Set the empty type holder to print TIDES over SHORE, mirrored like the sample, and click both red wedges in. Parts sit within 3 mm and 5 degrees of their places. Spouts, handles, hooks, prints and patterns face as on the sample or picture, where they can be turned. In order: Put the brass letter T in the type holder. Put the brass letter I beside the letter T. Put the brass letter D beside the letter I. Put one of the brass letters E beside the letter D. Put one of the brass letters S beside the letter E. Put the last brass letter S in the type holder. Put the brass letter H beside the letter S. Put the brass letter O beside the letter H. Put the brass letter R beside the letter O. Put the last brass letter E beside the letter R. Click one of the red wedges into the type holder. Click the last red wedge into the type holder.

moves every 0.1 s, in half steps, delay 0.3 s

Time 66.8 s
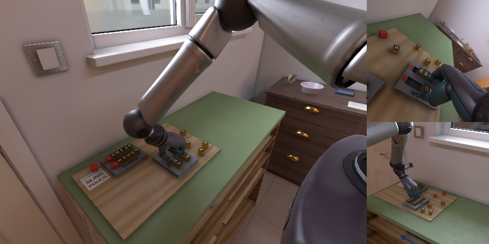C531 R486611376501600501570499572008t516530624i516562625m506545563r490543556l478542551e527495362

R502474499t500501500i500501500
R500466503t500496500i500506500m500500502r500499501l500499501
R499464508500498503500t499496500m500499506r500499502l500499504
R491472526498490501500i499505500m500500506r500498506l500499503
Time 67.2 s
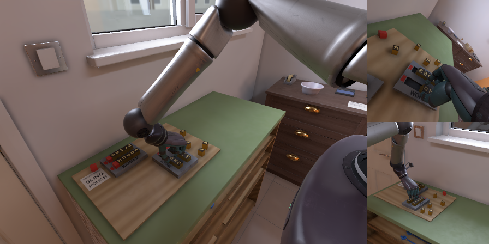C531 R486610376501600500570499571013t516527624i516565625m506545563r490543556l478542551e527494362

R485484548500480500500t499498500m500500506r500499504l501499505
R471492577500466500500m500500505r500499506l501499504
R462498601500456500500m500499504r500499505l501499504
R454498619500450500500m500500502r500499503l500500502
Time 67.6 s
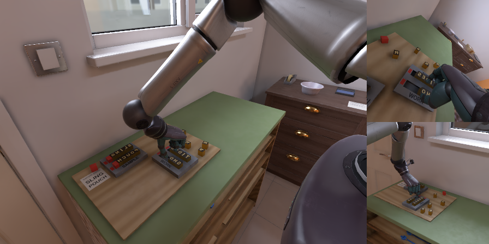C531 R484605380500600500567500575020t516523624i515571626m506544570r490541561l478540555e530490362

R452498625500446500500m500500501r500500502l500500501
R454498621500448500500m500500501
R460502609503452500500
R472508584503464500500
